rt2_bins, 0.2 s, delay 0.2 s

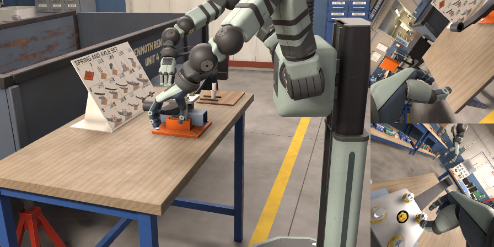R 494 -76 959, 1 4 -100, 7 100 4, 17, tips 13 19 105, 13 60 105, 5 37 63, -9 34 56. L 433 380 998, 0 0 -100, -97 25 0, 40, tips 37 -22 103, 17 -75 105, 6 -75 107, -11 -74 102. Base. Camera 278 1467 1388, 10 -94 -34, -99 -10 -3

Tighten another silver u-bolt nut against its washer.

0 127 127 123 128 128 128 202 128 128 128 128 128 128 128 128 128 128 128 128 128 128 128 128 128 128 129 128 128 128 128 128 128 128 128 128 128 128 128 128 128 128
